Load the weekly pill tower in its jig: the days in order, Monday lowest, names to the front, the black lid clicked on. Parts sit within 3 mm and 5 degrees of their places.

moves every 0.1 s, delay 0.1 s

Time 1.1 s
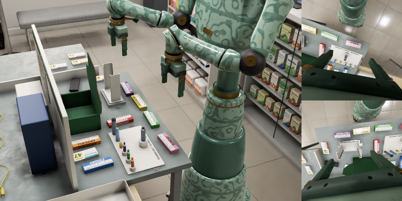C533 R465690648501600500548500412110e535651648 L522691564499600500548500412110e586643529

hold
Re499502508
Re497505521
Re496506531
Re494504535
Re492502538
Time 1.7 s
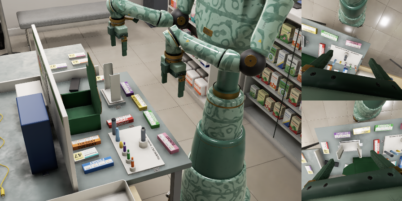C533 R465690648500600501548500412110e533653660 L522691564499600500548500412110e586643529

Re490499541
R501500501e488496542
Re485492543
Re482488544
Re479483543
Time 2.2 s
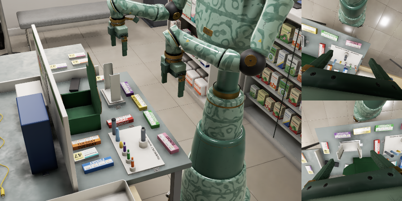C533 R465690648500600501548501412110e526650682 L522691564499600500548500412110e586643529

Re478479540
Re477476536
Re476473532
R500499500e476471528
Re476470524
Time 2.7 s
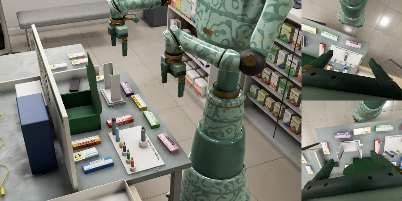C533 R465690648500600501548501412110e514637700 L522691564499600500548500412110e586643529

Re477470519
R500499500e478470515
R500498499500500500460e480472510 L501498499500500500460
R501495492500501499460e485484500 L505491492500498500460
R504490482500501498468 L508483484500496500460
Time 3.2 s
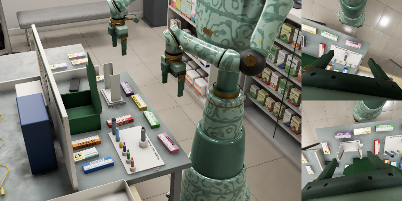C533 R466689646501600501547500412069e503624706 L523688562499600500550500413068e586643528

R507484470501501497500 L513474474500494500480
R509480460502501497500 L517466466500492500500
R510477454502501496500 L520461461500490499500
R511475451502502496500 L520459459500490499500
R511474451502502496500 L520457459500490499500
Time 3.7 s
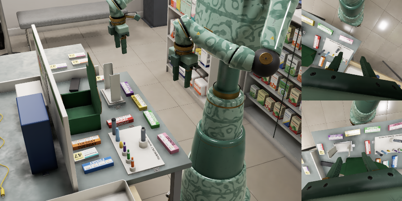C533 R471677623508600504545500411060e495624690 L532669543499600500563501422054e593633510

R511475452502502496500 L521457460500490499500e519464464
R510477455502501496500 L520460462500490499500e521466470
R509480461502501496500 L518464465500491499500e520467475
R507484471501501497500 L514472473500493499500
R505489480500501498500 L509481482500495499500
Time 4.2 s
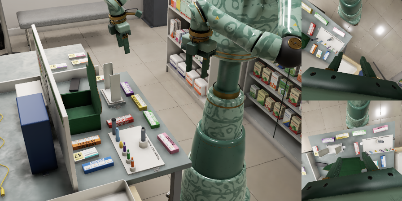C533 R475667603515599507543500410060e488618668 L541651526499600500574500432054e604615495

R503495490 L504490492
hold
R500499501500500500500
hold
hold
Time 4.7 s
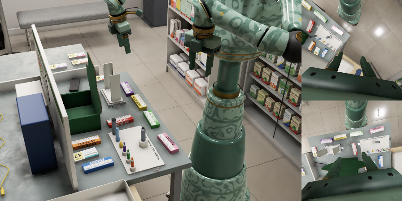C533 R475666601515599507542500409060e488617666 L542649524500600500575500434054e605613493

R501501500 L501500500
R501503500 L501502500e501498498
R500506500e496500501 L500506500e501495494
R500510500e494500502 L500510500e501496493
R500514501e494504503 L500514500e501500493
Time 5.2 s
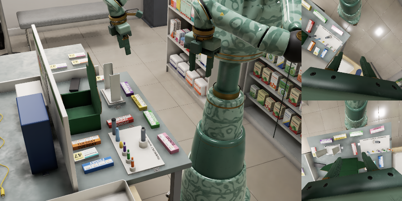C533 R476669601515599507542500409060e487617666 L542652524500600499575499434054e605611492

R500518501e495509502 L500518500e501505494
R500522501e496513501 L501522500e501510496
R500523500e497515500 L501523500e501512497
R500523500e497515500 L500523500e501513497
R500521500e497515501 L500521500e500514497
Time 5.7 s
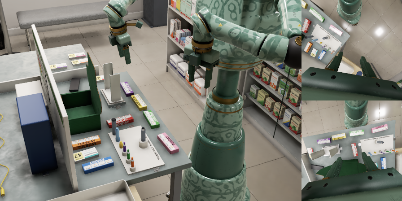C533 R476681601516599507543500409060e485624667 L542664524500600500575500434054e605616490

R500519500e497516501 L500519500e500515498
R501520500e497517501 L501519500e500516498
R500522500e497518501 L501522501e500517498
R500523501e498519501 L500523501e500518498
R500520501e498518501 L500521500e500517498
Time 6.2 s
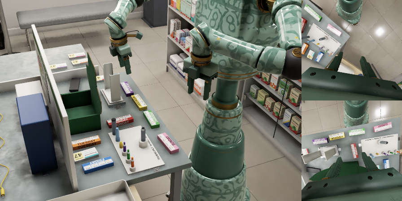C533 R475694601515599507542500409060e483634667 L542676524500600500575500434054e605625488

R500518500e497516500 L500519500e500516498
R501519500e497516500 L500518500e499516498
R501519500e497517500 L501518500e500516498
R501521500e497518500 L501521500e500517498
R500522500e497519500 L500522500e499518498
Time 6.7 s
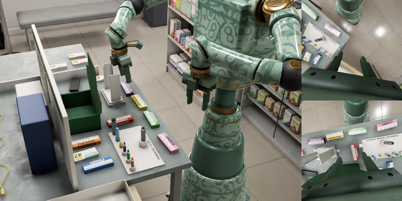C533 R476705601516599507543500409060e482643667 L542687523500600499575500434054e605634487

R500521500e497519500 L500521501e499519498
R500520501e497519500 L500521501e499519498
R500521501e497518500 L500521500e499518498
R500520501e497517500 L501519500e499517498
R500519500e497517500 L501519500e499517498
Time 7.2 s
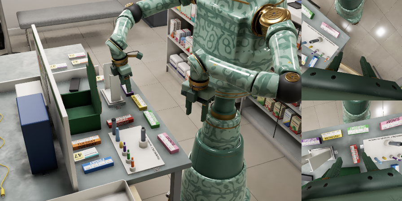C533 R475716601515599507542500409060e480653667 L542699523500600500575500434054e604644486

R500518500e496517500 L500518500e499517498
R501520500e496518500 L500520500501500500500e499518498
R501521500e496518500 L500521501e499518498
R500520500e496517500 L500520500e498518498
R500520500e496517500 L501520500e498517497
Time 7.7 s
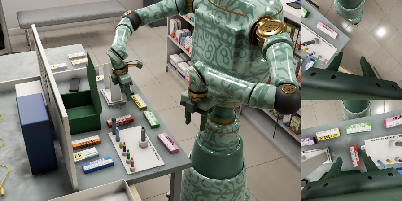C533 R475726601515599507542500409060e478662667 L542708523500600500575500434054e603654485

R501520501e495518500 L501520501e498517497
R501519500e495517501 L500519501e498518497
R500516500e495515500 L500516500e498517497
R500512501e494511501 L500512500e498513497
R500507501e496506500 L501508500e498507498
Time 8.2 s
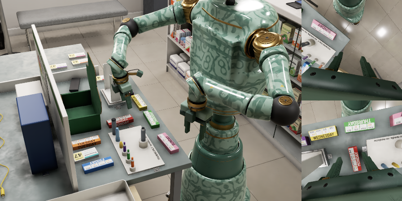C533 R475736601515599507542500409060e476670668 L542718524500600500575500434054e602662484

R500504500e498501500 L501504500e499501499
R501501500
hold
hold
R497508497
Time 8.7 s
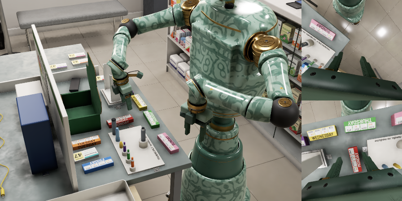C533 R476736601515599507543500409060e475670668 L542719523500600500575500434054e602663483

R494517494
R494525493
R495529494500500500500
R498530497
R500527499
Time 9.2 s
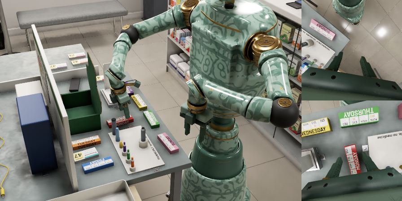C533 R473751598516598508543500410060e478678663 L542719523500600500575500434054e602663483

R500521500
R500515500
R500508500
hold
hold
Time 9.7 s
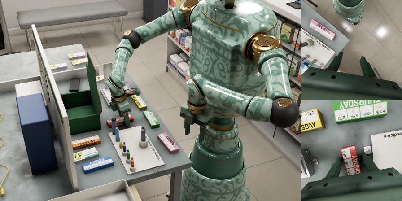C533 R473756598516598507543500410060e479682661 L542719523500600500575500434054e602663483

hold
R500500501500500500460
R500500501500500500460
R500500500500500500460
R501500500500500500490
R501500500500500500490
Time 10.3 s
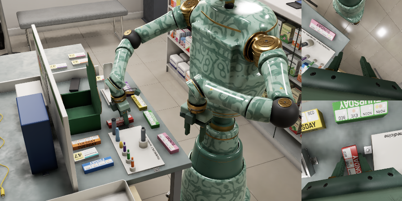C533 R473756598516598508543500410039e479682662 L542719523500600500575500434054e602663483

R500500500500500500490
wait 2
R501495500
R501486501
R500474501
R500463500
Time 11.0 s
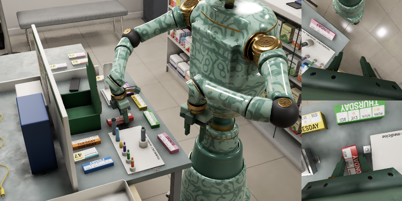C533 R473750598516598507543500410039e478678663 L542719523500600500575500434054e602663483

R500453500
R501443500
R501437500
R500435500
R498439508500494499500
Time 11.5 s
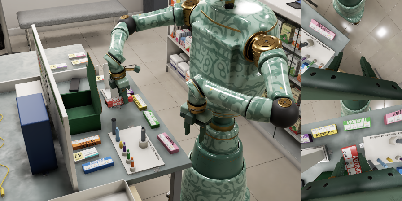C533 R473717598515599507544500410039e473661666 L542719523500600500575500434054e602663483

R493445521500484499500
R489460535501473499500 L500499501
R484480546501464500500
R481494552501459500500e505506537
R480500554501458500500e508513540
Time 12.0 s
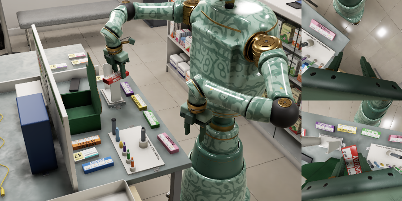C533 R466703617510599513582500443039e473653680 L542719524500600500575500434054e602663483

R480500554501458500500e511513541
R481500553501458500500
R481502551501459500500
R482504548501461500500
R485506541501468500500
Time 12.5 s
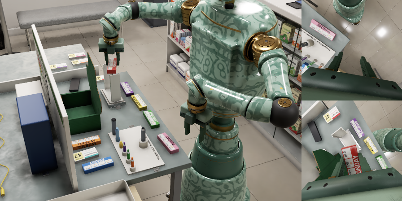C533 R455704646497599516598500520039e481659702 L542719524500600500575500434054e602663483

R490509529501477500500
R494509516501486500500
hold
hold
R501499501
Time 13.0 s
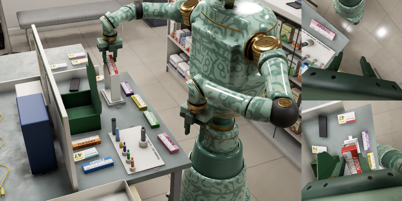C533 R453707652494598516593499537039e486662708 L542719524500600500575500434054e602663483

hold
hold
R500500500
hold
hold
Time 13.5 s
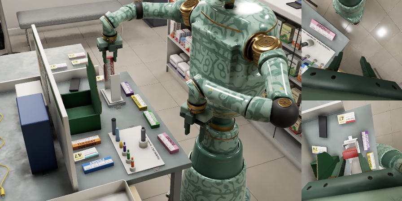C533 R453707652494598516593499537039e486662709 L542719524500600500575500434054e602663483

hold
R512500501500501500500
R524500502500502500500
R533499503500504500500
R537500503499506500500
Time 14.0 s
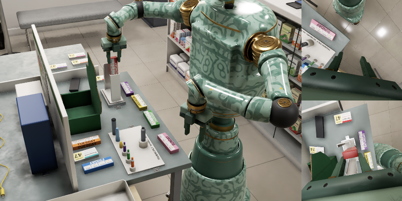C533 R461707653494598517594500534039e488660712 L542719524500600500575500434054e602663483

R538502497497509499500
R536503489495514498500
R530504479493519498500
R523506471491523498500
R515506466489526499500
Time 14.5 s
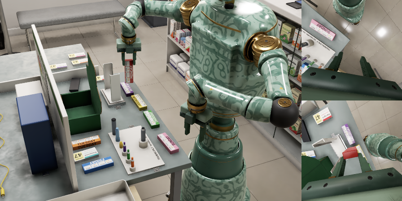C533 R478709645499600508600500505039e488660712 L542719524500600500575500434054e602663483

R510506465488526500500
R507507464488526502500e494514487
R504508465489526503500
R501510466489526504500
R497511467488525505500
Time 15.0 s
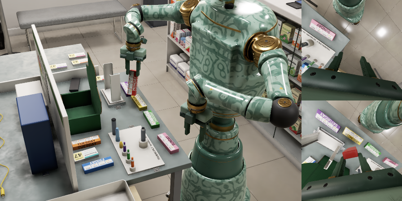C533 R481714625493599487588500453039e484667705 L542719524500600500575500434054e602663483

R493514468489525507500
R490516470490525508500
R485518472490525509500
R481520474490525510500
R478522477492524511500
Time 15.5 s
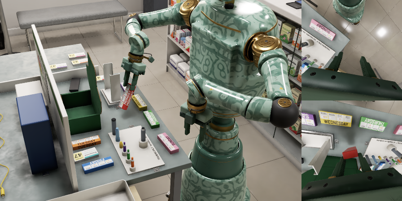C533 R474724610470593478558500419039e483677695 L542719524500600500575500434054e602663483

R477522479493522511500
R479519483495518509500
R483514489496513507500
R490508495498507505500
hold
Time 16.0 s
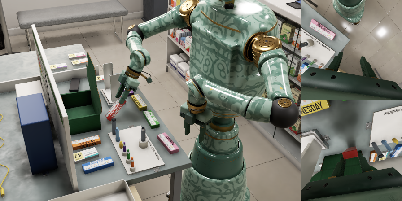C533 R465732603454587481537500407039e484685685 L542719524500600500575500434054e602663483

hold
hold
R501506501
R503511502
R507512503
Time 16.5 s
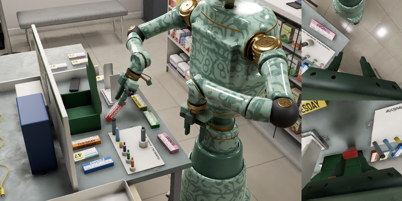C533 R466735604453586481537500407039e484687686 L542719524500600500575500434054e602663483

R510510504
R512512505
R512513505
R512513505
R511514505
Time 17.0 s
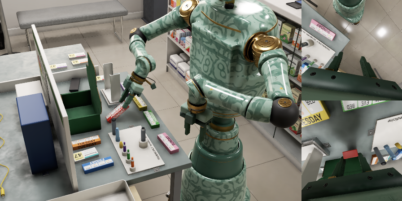C533 R471739606452586481536500407039e487690687 L542719524500600500575500434054e602663483

R511514505
R511514505
R510515504
R509515504
R508515503
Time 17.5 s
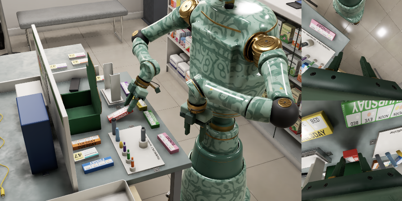C533 R476747608452586481537500407039e490693689 L542719524500600500575500434054e602663483

R508516503
R507516503
R506515503
R504510502
hold
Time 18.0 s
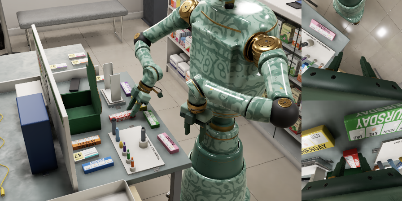C533 R478753608452586481537500407038e492696689 L542719524500600500575500434054e602663483

hold
R500500500500500500500
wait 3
R500499500500500500531
hold
hold
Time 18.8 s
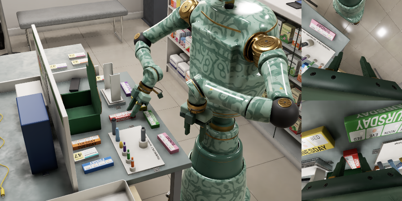C533 R478753608452586481537500407068e492696689 L542719524500600500575500434054e602663483

hold
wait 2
R500500500500500499500
R499503500504500492500
R498505500507500484500
R496504498509500479500
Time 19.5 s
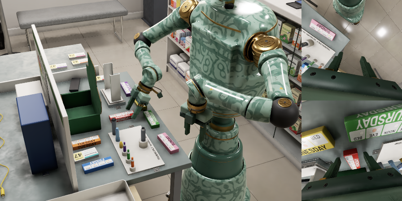C533 R478753608459590484537500407069e490695688 L542719524500600500575500434054e602663483

R495503498510500476500
R494503498510500474500
R495503497510500474500
R496502497509500477500
R497502498507500481500
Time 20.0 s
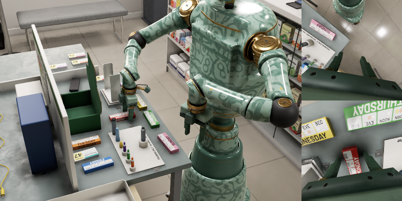C533 R475756607506600503537500407069e484690676 L542719524500600500575500434054e602663483

R498501499504500488500
hold
hold
hold
R500500501500500500460
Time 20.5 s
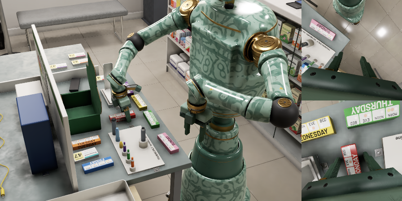C533 R474756607517598506537500407069e483689672 L542719524500600500575500434054e602663483

R500500500500500500460
R501500500500500500460
R501499500500500501490
R500499500500500501490
R500500500500500500490
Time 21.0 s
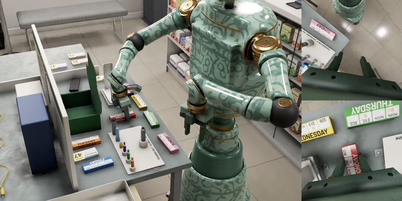C533 R474756606516598506537500407039e483689672 L542719524500600500575500434054e602663483

hold
hold
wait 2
R500499501
R500492501
R500482500
